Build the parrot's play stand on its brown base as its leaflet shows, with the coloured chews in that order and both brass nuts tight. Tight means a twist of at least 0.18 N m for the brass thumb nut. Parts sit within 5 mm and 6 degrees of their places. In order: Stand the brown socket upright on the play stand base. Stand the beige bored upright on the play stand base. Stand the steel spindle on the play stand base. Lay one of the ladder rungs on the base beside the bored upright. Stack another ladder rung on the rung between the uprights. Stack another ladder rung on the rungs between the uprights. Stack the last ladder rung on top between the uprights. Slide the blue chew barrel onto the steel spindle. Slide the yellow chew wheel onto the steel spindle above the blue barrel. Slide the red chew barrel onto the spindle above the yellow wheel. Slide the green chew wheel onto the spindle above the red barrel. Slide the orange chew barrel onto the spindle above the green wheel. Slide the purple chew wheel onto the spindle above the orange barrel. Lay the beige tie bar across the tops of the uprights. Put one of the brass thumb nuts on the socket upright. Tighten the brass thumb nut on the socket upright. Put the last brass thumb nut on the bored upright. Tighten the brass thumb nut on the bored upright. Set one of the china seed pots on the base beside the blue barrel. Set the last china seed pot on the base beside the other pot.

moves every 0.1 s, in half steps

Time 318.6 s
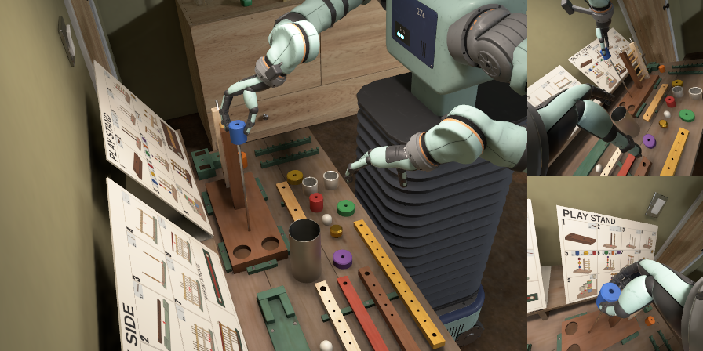C540 R472635455479589460411500546027t513516604i518556605m503555605e504621532 L538650426489595529597517483081t513510603i518411604m503410605e636629400

hold
R501502509
R499506513503500501500
R499510510
R501518504
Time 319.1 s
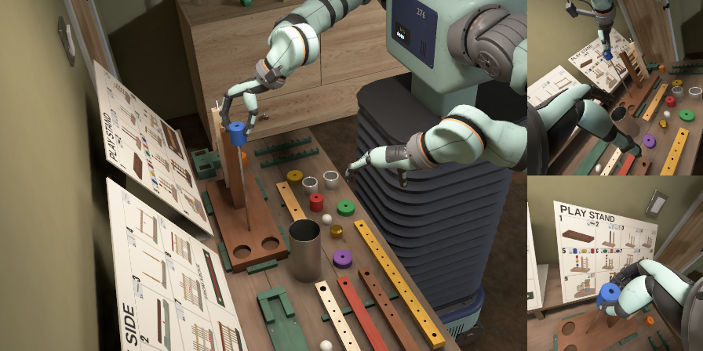C540 R472637456479590461411499546027t513516604i518556605m503555605e504623533 L538650426489595529597517483081t513510603i518411604m503410605e636629400

R501534502
R501550502
R500570500
R502588499502500499500e506528506
R502596499e509528503
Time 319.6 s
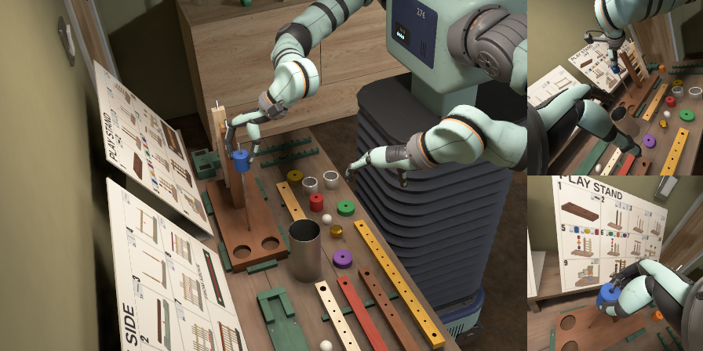C540 R471656456479590462412499547027t513516604i518556605m503555605e505629535 L538650426489595529597517483081t513510603i518411604m503410605e636629400

R500598500e513530501
R502598499502500499500e515526497
R502596499e510510491
R502596499e509496484
R502594499501500497500e515492476
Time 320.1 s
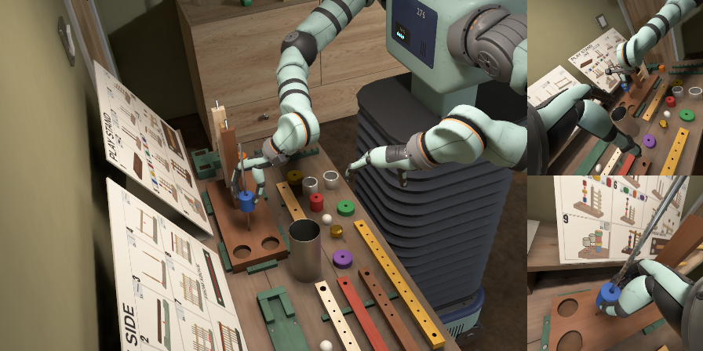C540 R471685454479591463412498547027t513516604i518556605m503555605e508634534 L538650426489595529597516483081t513510603i518411604m503410605e636629400

R500584500e521494471
R501568502e525506473
R501546502i499492498m501495499e525512480
R502530503
R504512502
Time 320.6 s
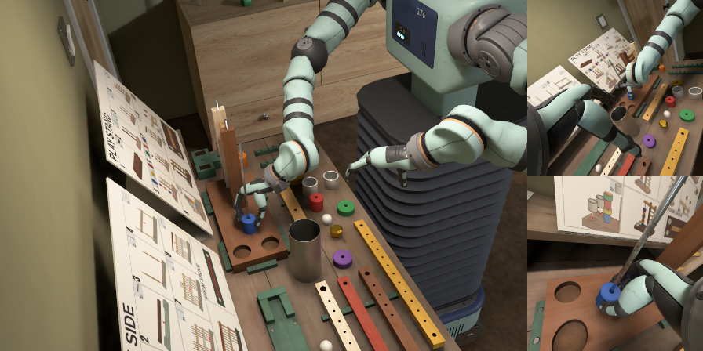C540 R470700454480591463412499547027t513516604i518556605m503555605e514635528 L538650426489595529597516483081t513510603i518411604m503410605e636629400

R504500502500500500500
hold
hold
R504500502t500505499i499496499m500498499
Rt499500500i500499500m500499500
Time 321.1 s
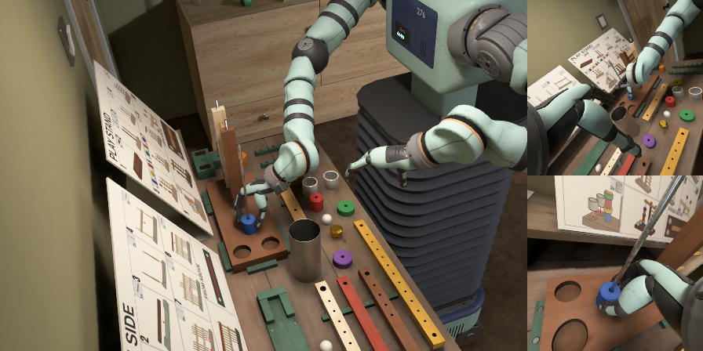C540 R470700454479591464412499547027t514516604i518557605m503555605e515636528 L538650426489595529597517483081t513510603i518411604m503410605e636629400

Rt500499500i500501500m500501500
R502496503t500498500i500501500m500502500
Rt500498500i500502500m500503500
R501492502t500497500i500502500m500503500
R501468502t500492500i500510500m500512500
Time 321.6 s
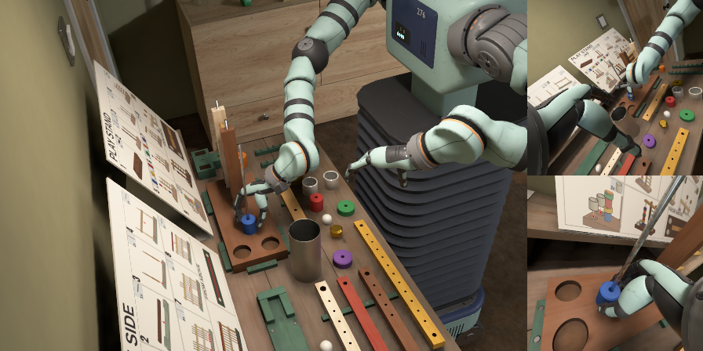C540 R471699454480591464412499547034t513513604i518560606m503559606e515636528 L538650426489595529597517483081t513510603i518411604m503410605e636629400

R502440503t500488500i500515500m500516500
R501416504t500487500i500516499m500516499e465460516
R499402503t499492500e465446512
R499396503t499498500i500504500e470444508
R501396502m500502500e477448508
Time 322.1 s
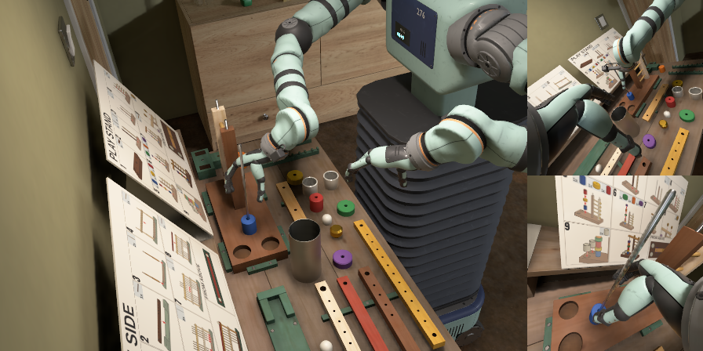C540 R470676454480591463412499547064t513501604i518578605m503577605e505625532 L538650426489595529597517483081t513510603i518411604m503410605e636629400

R501396502t500501500e482450505
R501396504e485450503
R501398504e489450502
R501400502e494448499
R501410502
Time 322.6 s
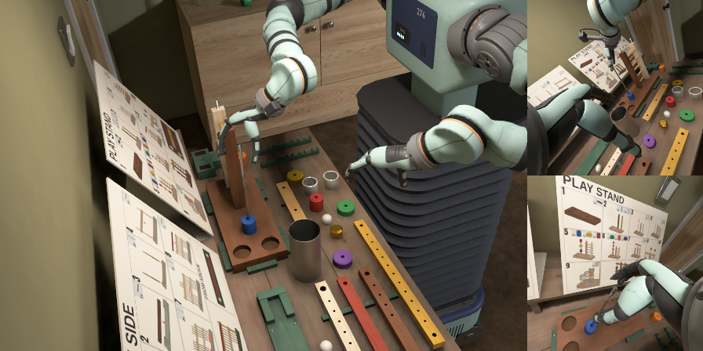C540 R470649454480591463412499547064t513501604i518577605m503578605e501611534 L538650426489595529597517483081t513510603i518411604m503410605e636629400

R505426504
R518454512500498500500e494486506
R532480519500494500500e506584506
R541506535e531668503
R543530553498498501500e557680505
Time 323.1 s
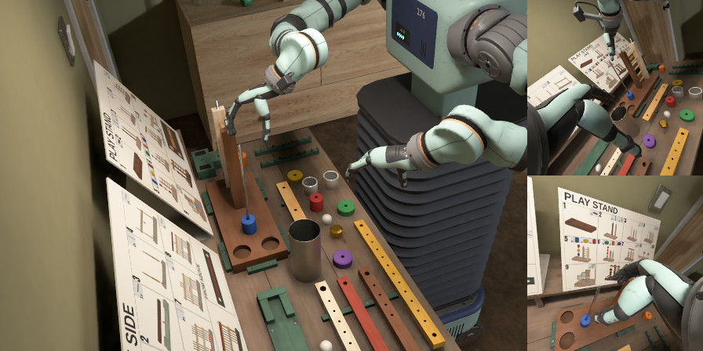C540 R477641458482591463410500543064t513501604i518577606m503578605e503624535 L538650426489595529597517483081t513510603i518411604m503410605e636629400

R545552564498498501500e559654523
R546564568498496501500e546620544
R543574570499492503500e537602559
R535580570500492500500e538590571
R530582569500492500500e532576580
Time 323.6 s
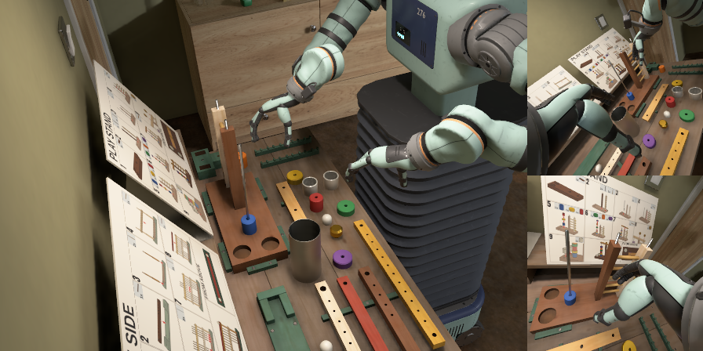C540 R488661477484590459407500537064t513501604i518577606m503578605e515657549 L538650426489595529597517483081t513510603i518411604m503410605e636629400

R530582569500490500500
R530582569500490500500
R530580569499490498500e512532600
R531582571499490498500e531538600
R530580569499490498500e544536598
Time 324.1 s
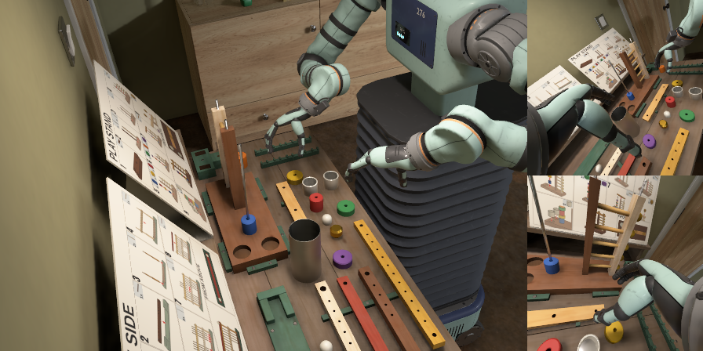C540 R496684496488589457404500528064t513501604i518577606m503578605e519669576 L538650426489595529597517483081t513510603i518411604m503410605e636629400

R527578561500490500500e533520589
R522574550498492501500e523506576
R513566534e524508554
R508556519499498498500e519506528
R503534508
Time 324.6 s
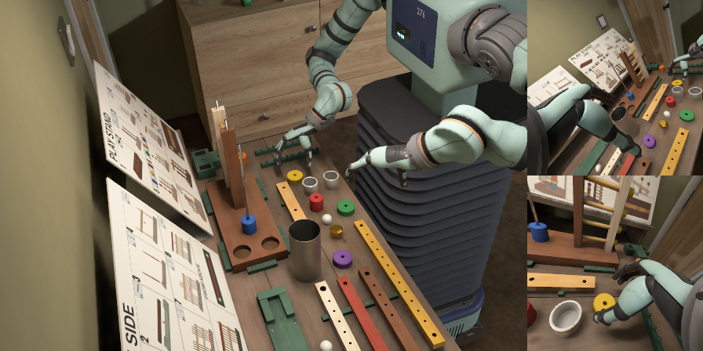C540 R500702505490589455403500523064t513501604i518577606m503578605e526672593 L538650426489595529597517483081t513510603i518411604m503410605e636629400

hold
hold
hold
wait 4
R500498500
hold
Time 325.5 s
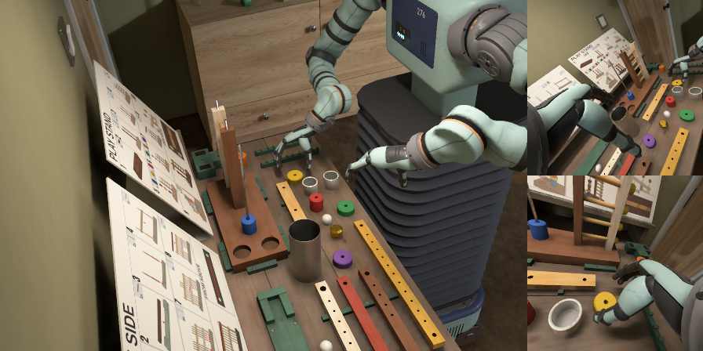C540 R500703505490589455403501523064t513501604i518577606m503578605e526672594 L538650426489595529597517483081t513510603i518411604m503410605e636629400

hold
R504506502t500502500i500499500m500498500
R504518502501498502500t500506500i500496500m500495500
R503522501m500495500
R501520502t500505500i500496500m500495500
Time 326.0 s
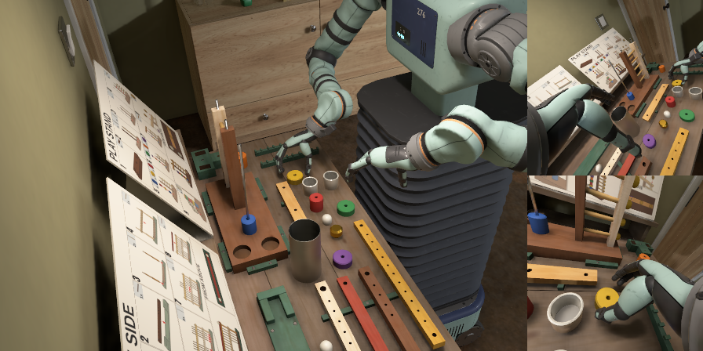C540 R500707505490589456402500522055t513506604i518574605m503573605e526672594 L538650426489595529597517483081t513510603i518411604m503410605e636629400

R503520501t500505500i500496500m500495500
R501520502t500505500i500496500m500495500
R501510502t500505500i500495500m500495500
R501500502t500505500i500495500m500495500
Rt500504500i500495500m500495500
